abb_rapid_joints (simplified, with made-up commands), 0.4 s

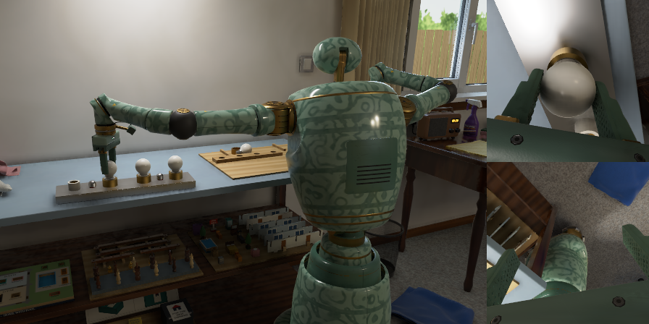R joints 136 72 -103 112 -120 125 16, 459 -369 171, 0 1 -100, -33 -94 -1, 110. L joints 108 102 -83 54 125 -120 59, 249 786 91, 0 0 -100, -92 39 -1, 51. Torso joints 187. Base. Camera -1203 734 522, 92 -27 -28, -28 -96 1
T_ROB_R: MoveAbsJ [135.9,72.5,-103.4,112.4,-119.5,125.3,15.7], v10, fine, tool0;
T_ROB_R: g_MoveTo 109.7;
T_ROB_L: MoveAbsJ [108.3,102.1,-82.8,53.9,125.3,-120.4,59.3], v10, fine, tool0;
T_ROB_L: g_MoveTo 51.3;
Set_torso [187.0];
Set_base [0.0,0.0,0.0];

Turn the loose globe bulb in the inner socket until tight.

T_ROB_R: MoveAbsJ [135.6,72.5,-103.4,112.3,-119.5,125.0,15.8], v10, fine, tool0;
T_ROB_R: g_MoveTo 110.0;
T_ROB_L: MoveAbsJ [116.6,102.2,-87.9,54.4,123.1,-122.3,8.3], v100, fine, tool0;
T_ROB_L: g_MoveTo 41.7;
Set_torso [188.4];
Set_base [0.1,0.0,0.0];
